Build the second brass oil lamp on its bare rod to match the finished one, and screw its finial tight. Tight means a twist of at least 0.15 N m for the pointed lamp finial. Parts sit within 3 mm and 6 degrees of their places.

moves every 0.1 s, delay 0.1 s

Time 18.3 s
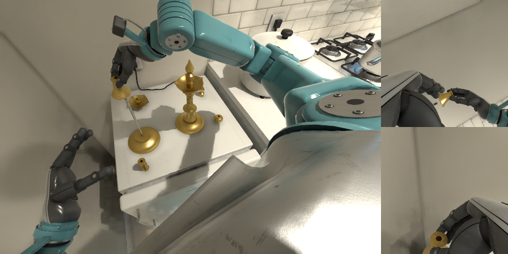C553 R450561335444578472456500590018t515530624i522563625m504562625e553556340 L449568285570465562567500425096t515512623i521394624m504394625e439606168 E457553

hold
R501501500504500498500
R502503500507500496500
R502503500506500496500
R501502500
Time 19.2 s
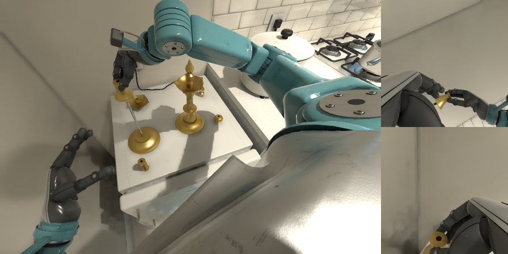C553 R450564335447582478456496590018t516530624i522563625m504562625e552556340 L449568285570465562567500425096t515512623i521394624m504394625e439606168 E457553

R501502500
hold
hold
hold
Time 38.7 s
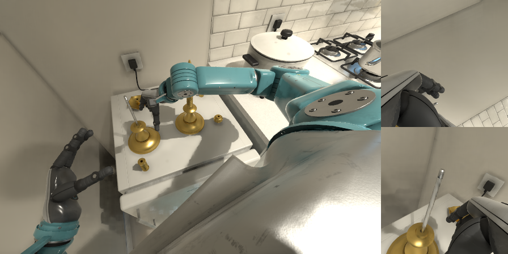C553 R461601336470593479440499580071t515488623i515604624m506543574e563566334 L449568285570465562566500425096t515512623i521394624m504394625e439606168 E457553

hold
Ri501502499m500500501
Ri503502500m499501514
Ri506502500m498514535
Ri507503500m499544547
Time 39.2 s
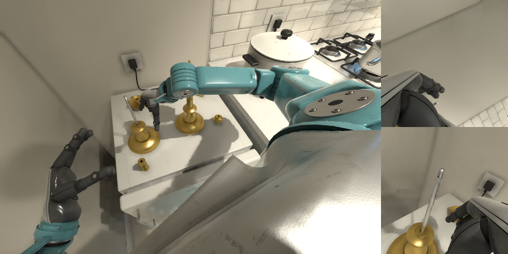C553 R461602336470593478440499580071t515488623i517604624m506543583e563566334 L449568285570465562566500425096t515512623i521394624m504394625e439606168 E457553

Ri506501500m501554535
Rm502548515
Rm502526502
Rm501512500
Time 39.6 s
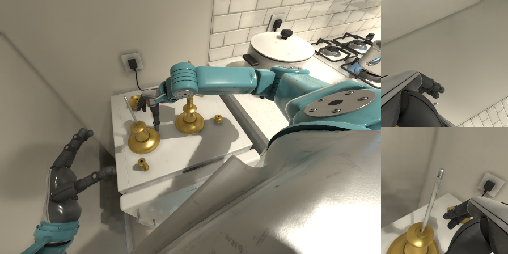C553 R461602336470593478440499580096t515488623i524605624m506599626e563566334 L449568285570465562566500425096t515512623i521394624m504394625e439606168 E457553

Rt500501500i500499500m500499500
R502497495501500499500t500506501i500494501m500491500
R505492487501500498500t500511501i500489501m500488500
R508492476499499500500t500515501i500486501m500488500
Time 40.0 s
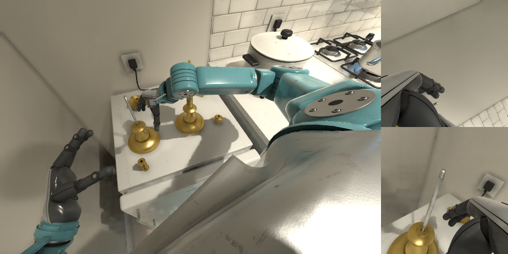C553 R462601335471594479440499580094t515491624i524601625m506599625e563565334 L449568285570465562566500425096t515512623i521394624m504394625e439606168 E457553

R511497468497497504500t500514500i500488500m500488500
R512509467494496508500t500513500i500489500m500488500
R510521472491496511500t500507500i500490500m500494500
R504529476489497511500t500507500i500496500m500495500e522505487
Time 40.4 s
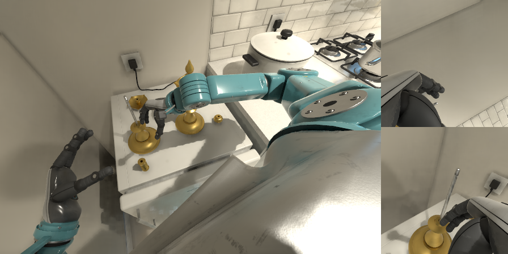C553 R466602322465590472437499577062t515508624i524585626m506584625e569566332 L449568285570465562566500425096t515512623i521394624m504394625e439606168 E457553

R498532477490498510500i500496500m500497500e512512488
R493528478493498508500i500499500
R489521479496499504500t500509499i500495499m500495499
R490511485t500502500i500499500m500498500
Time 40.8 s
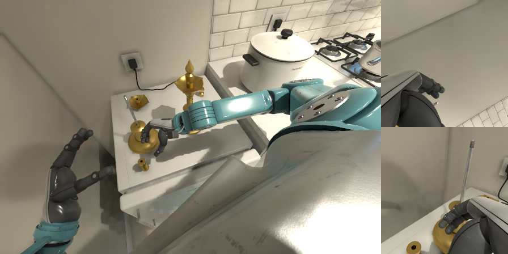C553 R464613312455580461434500575052t515513624i524581626m506581625e574571327 L449568285570465562566500425096t515512623i521394624m504394625e439606168 E457553

Rt500499500m500501500
R499501499m500502500
Rm500501500
Rt500500501i500499500
R497505497t500505500i500495500m500495500
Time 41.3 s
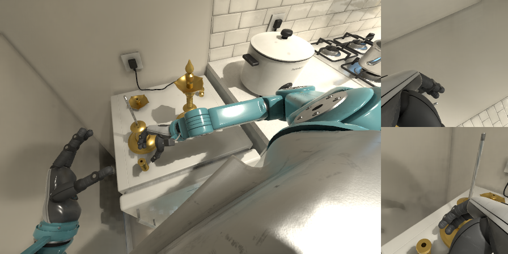C553 R462615309455580460434500575051t515514624i524580626m506580625e572575325 L449568285570465562566500425096t515512623i521394624m504394625e439606168 E457553

R492514493
R490519491t500505500i500494500m500495500
R490518491t500504500i500494500m500495500
R492514493t500504500i500494500m500495500
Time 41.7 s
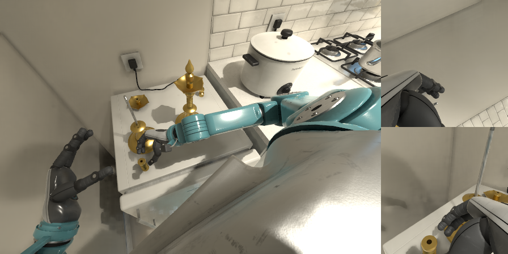C553 R459620307455580460434500575042t515519624i524575626m506575625e569580323 L449568285570465562567500425096t515512623i521394624m504394625e439606168 E457553

R495510495t500504500i500494500m500495500
R497506497t500504500i500494500m500495500
Rt500504500i500494500m500495500
Rt499504500i500494500m500495500
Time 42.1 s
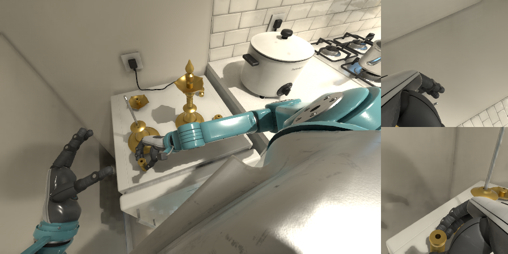C553 R457625305455580460434500575030t516523624i524567626m506569625e566584321 L449568285570465562567500425096t515512623i521394624m504394625e439606168 E457553

Rt499504500i500498500m500495500
Rt500504500m500495500
Rt500505500m500495500
Rt500503499i499495499m500499499
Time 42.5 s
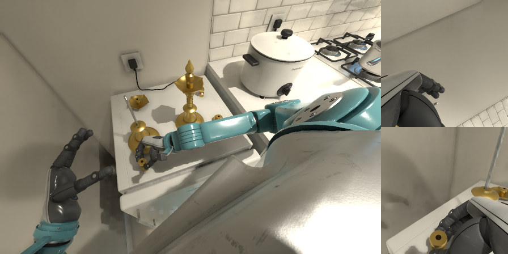C553 R457625305455580460434500575022t515527625i524564626m506564625e566584320 L449568285570465562566500425096t515512623i521394624m504394625e439606168 E457553

Rt501509498i499492498m500496498
Rt501516495i498489497m500493496
Rt501517495
Rt501512497i499493498m499496498
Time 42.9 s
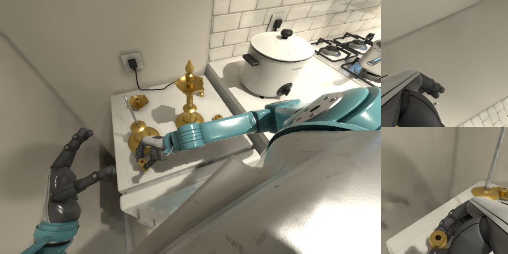C553 R457625305455580460434500575020t515528624i524562626m507562625e566584320 L449568285570465562566500425096t515512623i521394624m504394625e439606168 E457553

Rt501511497
hold
hold
R499496500
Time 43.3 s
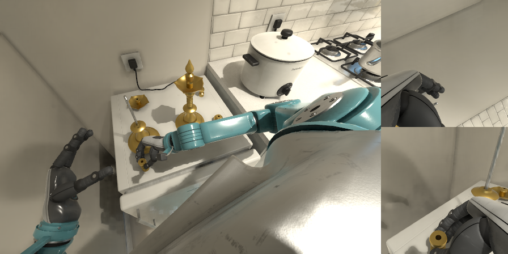C553 R457625305455580460434500575019t515528624i524562626m506563625e566584321 L449568285570465562567500425096t515512623i521394624m504394625e439606168 E457553

R498491501
R495483502500501501500
R493477502500503501500
R489468503500506500500t502512497
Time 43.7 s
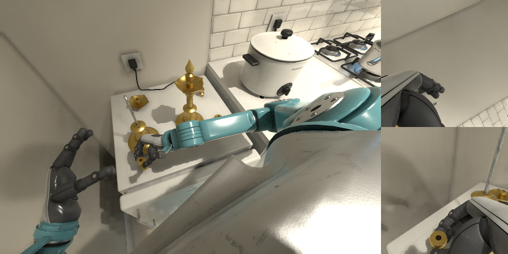C553 R456621305454580461435500576019t514528624i524562626m506563625e566583321 L449568285570465562567500425096t515512623i521394624m504394625e439606168 E457553

R485461504500508500500t503514496i499492497m500494498e476500508
R482455505500512500500t503515496i498491497e467502508
R481451507500515500500t503516495m500493497e457504505
R482449509500517500500e452501505
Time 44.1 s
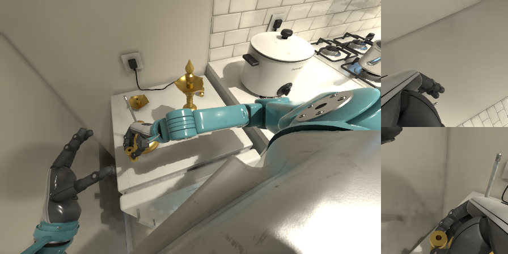C553 R450606307450580467444500583019t514528624i524562625m506562625e556584324 L449568285570465562567500425096t515512623i521394624m504394625e439606168 E457553

R484448512500516500500e450495507
R487448516500513500500e456487510
R492449520500509500500e466480513
R499451526500502500500
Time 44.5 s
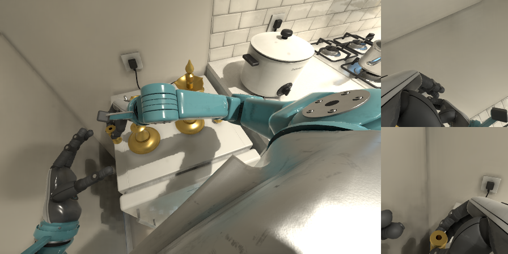C553 R443584313443580478464500593019t515529624i523562626m506562625e537582327 L449568285570465562567500425096t515512623i521394624m504394625e439606168 E457553

R505454530500496500500
R511461532500491500500
R514470531501488500500
R514481528501488500500
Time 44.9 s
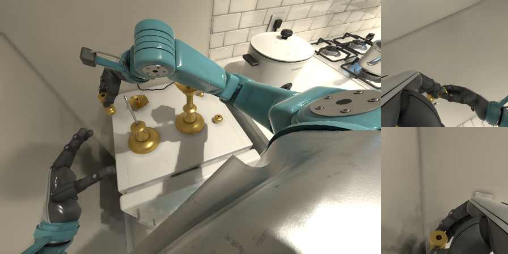C553 R444565324445580476461501592019t515529624i523562626m506562625e535572334 L449568285570465562567500425096t515512623i521394624m504394625e439606168 E457553

R512489523500490501500
R509497516500493501500
R505502511500496500500
hold
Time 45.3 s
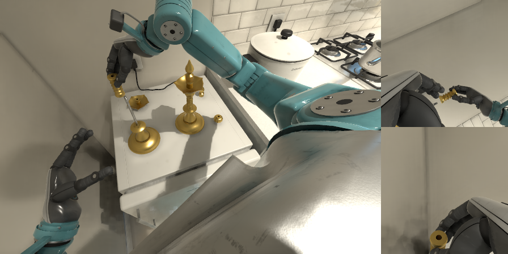C553 R450560334448580469448500585019t515529624i523562626m506562625e544568337 L449568285570465562566500425096t515512623i521394624m504394625e439606168 E457553

R500501502
hold
hold
R500503500501500498500
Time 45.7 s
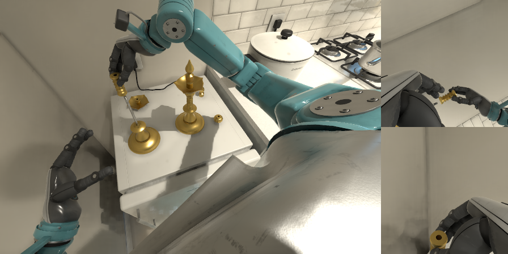C553 R450560335449580468447500585019t515529624i523562626m506562625e545568337 L449568285570465562566500425096t515512623i521394624m504394625e439606168 E457553

R500505501501500496500
R500505501
R500504500500500499500
R500504500
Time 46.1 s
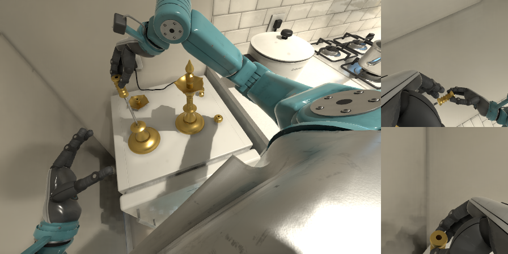C553 R450562336452582469447501585019t515529624i523562626m506562625e545567337 L449568285570465562567500425096t515512623i521394624m504394625e439606168 E457553

R500504500
R500504500
R500504500
hold
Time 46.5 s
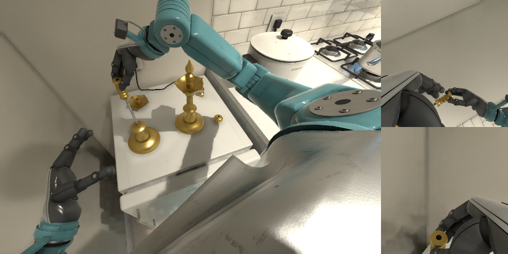C553 R450564336452582468447501585019t515529624i523562626m506562625e545568336 L449568285570465562566500425096t515512623i521394624m504394625e439606168 E457553

hold
R500500500
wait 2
R500504500
R500509500
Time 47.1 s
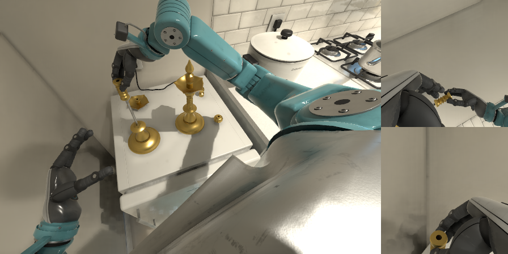C553 R450565336452582469447501585019t515529624i523562626m506562625e546569336 L449568285570465562566500425096t515512623i521394624m504394625e439606168 E457553

R501515500500500499500
R501520500
R500526500
R500531500
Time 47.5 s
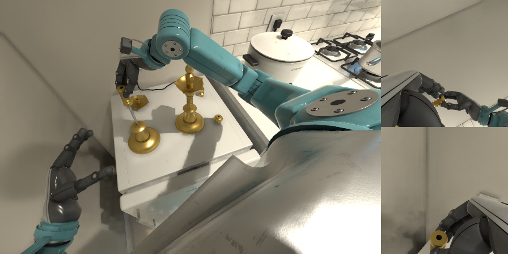C553 R450572336453582469447502585019t515529624i523562626m506562625e548571335 L449568285570465562566500425096t515512623i521394624m504394625e439606168 E457553

R500535500t501516495
R500536500
R500534500e512510491
R500530500
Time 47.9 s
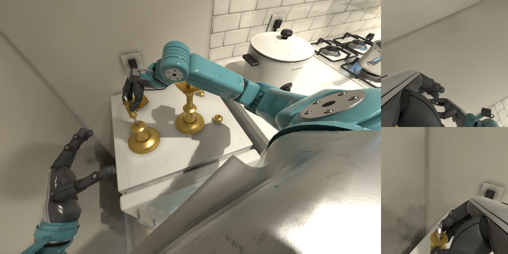C553 R450587336453582468447502585019t514529624i523562626m506563625e553577330 L449568285570465562566500425096t515512623i521394624m504394625e439606168 E457553

R501524500
R501519500
R500513500
R500508500
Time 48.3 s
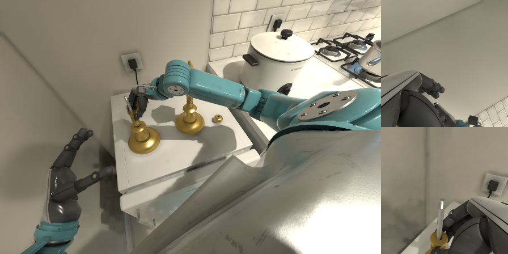C553 R450597336453582469447502585019t514529624i523562626m506563625e556580327 L449568285570465562566500425096t515512623i521394624m504394625e439606168 E457553

R500503500
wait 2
Rt501508498i500495499m500497499
R500502500500499500500t500501500i500500501m500500501
Rt500499500i500501500m500501500
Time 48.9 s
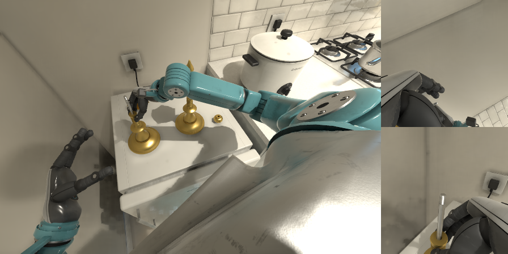C553 R450598336453582469447502585019t514529624i524562626m506563625e556581327 L449568285570465562566500425096t515512623i521394624m504394625e439606168 E457553

Rt500498500i499502500m500502500
Rt500498500i499502499m500503500
R501499501t500498500i500503500m500503500
R507492505500502500500t501492500i500510500m500509500
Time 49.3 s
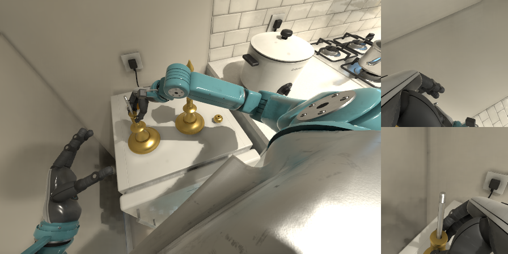C553 R450599336453582468446502584024t514526624i523565626m506565625e556581326 L449568285570465562566500425096t515512623i521394624m504394625e439606168 E457553

R512483509499504501500t501487500i500514500m500514500
R513470511498507503500t501483500i500517499m500517500
R510459512498511505500i500514499m500514500
R506452509497514506500
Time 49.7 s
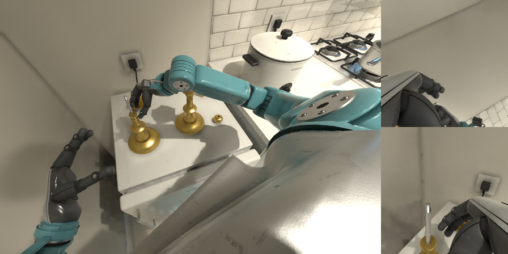C553 R454591339449581470451502587049t515514624i523578626m506578625e560578328 L449568285570465562566500425096t515512623i521394624m504394625e439606168 E457553

R504450507497516507500
R503452506497517507500
R502453505498517507500e480490511
R503454505499517508500
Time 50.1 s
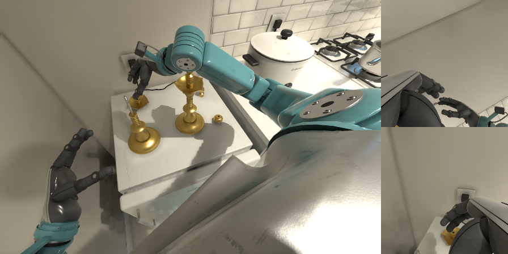C553 R456571343436574480472502596065t515507624i523587625m506586625e556575331 L449568285570465562566500425096t515512623i521394624m504394625e439606168 E457553

R506453506499517508500
R513453507499516507500
R520454509500515506500
R530462513501510503500e513474511
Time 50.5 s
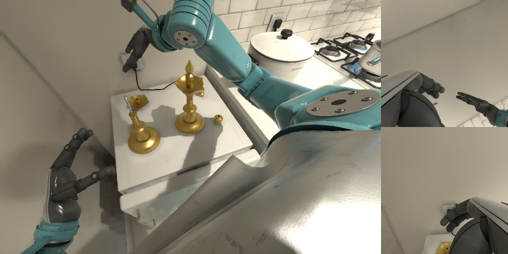C553 R459550346425566496496501600065t515507624i523587625m506587625e547569336 L449568285570465562567500425096t515512623i521394624m504394625e439606168 E457553

R539473517e539472507 Le504501500
R546488519500497497500e557481497
R549502519500491494500e565492485
R547513518500488493500e563500476
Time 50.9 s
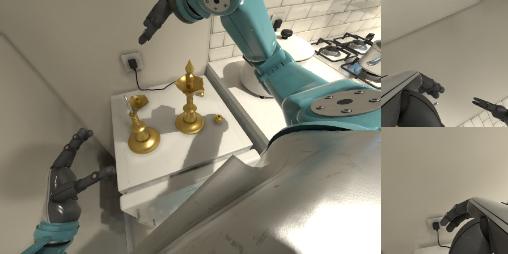C553 R474538353424565502504501600065t515507624i523587625m506587625e560560338 L449568285570465562567500425096t515512623i521394624m504394625e440606168 E457553

R544519515501487493500e550509472
R542525514501486493500e532522471
R542529514501486493500e518531472
R541534513502487493500
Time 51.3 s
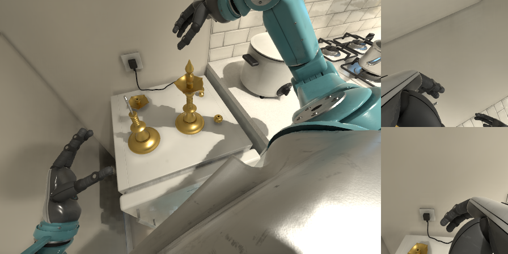C553 R494546359432572489484500599065t515507624i523587625m506587625e581564327 L449568285570465562566500425096t515512623i521394624m504394625e439606169 E457553

R538537512502487493500
R536540510502488494500
R534542509502489494500
R532543508502489494500
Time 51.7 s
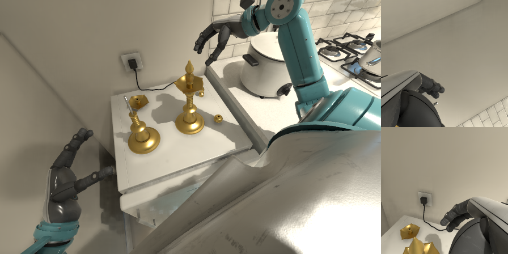C553 R511562363441578479466500594065t515507624i523587625m506587625e584577315 L449568285570465562566500425096t515512623i521394624m504394625e440606168 E457553

R529544507503490494500
R527546506503491495500
R525547505502492496500
R522547503502493496500
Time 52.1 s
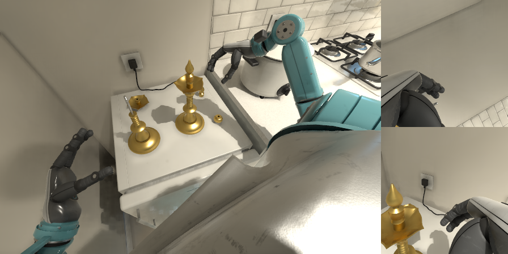C553 R524581366451583474452500588065t515507624i523587625m506587625e586584305 L449568285570465562566500425096t515512623i521394624m504394625e440606168 E457553

R520547502502494497500
R517546501501495497500
R514546500501496498500
R511545499501497498500
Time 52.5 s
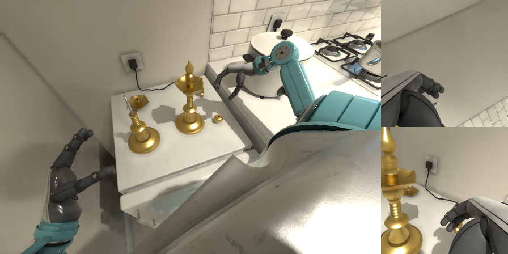C553 R533601367456585471444500583065t515507624i523587625m506587625e586588298 L449568285570465562566500425096t515512623i521394624m504394625e440606168 E457553

R509544498501498499500
R506538498
R504532498
R502519498500500499500
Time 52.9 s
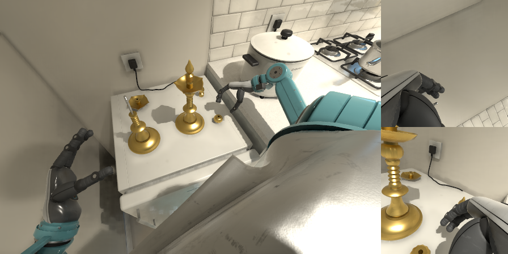C553 R537619366458586470442500581065t515507624i523587625m506587625e584592293 L449568285570465562567500425096t515512623i521394624m504394625e440606168 E457553

R501507499
hold
hold
R494508496t500504500i500497500m500498500
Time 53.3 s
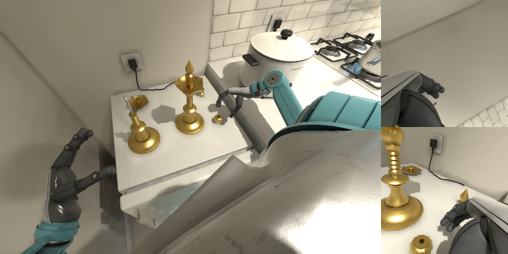C553 R537624365459586470442500581065t515507624i523587625m506587625e583593292 L449568285570465562567500425096t515512623i521394624m504394625e440606168 E457553

R489516492t500507500i500494500m500495500
R487518491
R489516492t500505500i500495500m500495500
R492513494t500504500i500495500m500495500
